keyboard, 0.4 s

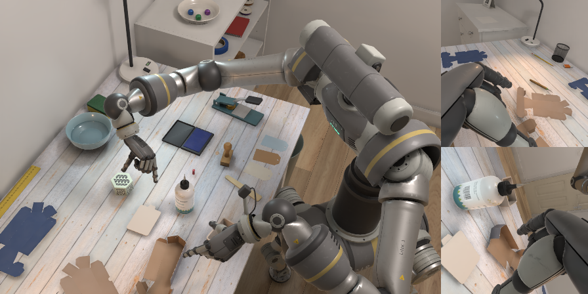R -173 1144 921, -18 87 -47, 93 0 -36, 61, tips 13 -11 103, 13 89 104, 5 37 62, -8 34 56, -18 33 50. L 1 1020 637, -60 66 46, 57 -5 82, 61, tips 13 11 103, 13 -89 104, 5 -37 63, -9 -34 56, -18 -33 51. Camera 1297, 4 74 67, 100 -5 0

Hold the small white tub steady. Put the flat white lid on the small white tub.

R> f18 w1 L> d4 f32 w16 e10 x1
